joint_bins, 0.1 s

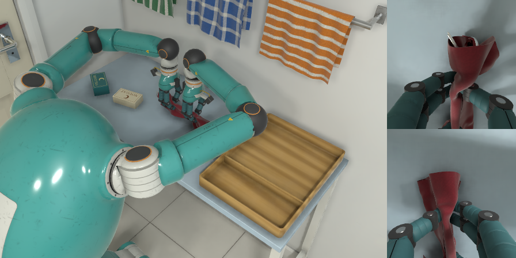R joints 118 49 -70 99 -86 94 77, 503 -51 51, -2 0 -100, -100 1 2, 1, tips 0 -16 145, 12 2 146, -12 2 146. L joints 114 50 -66 102 -88 96 78, 500 54 51, 0 -1 -100, 100 0 0, 0, tips 0 13 144, 12 0 145, -12 1 146. Torso joints 307. Base. Camera -294 -730 966, 56 47 -68, 65 -76 1

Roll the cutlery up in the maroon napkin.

129 128 128 129 129 129 129 1 128 128 128 128 128 128 128 128 128 129 128 128 128 129 129 128 0 128 128 128 128 128 128 128 128 128 128 128 128 128
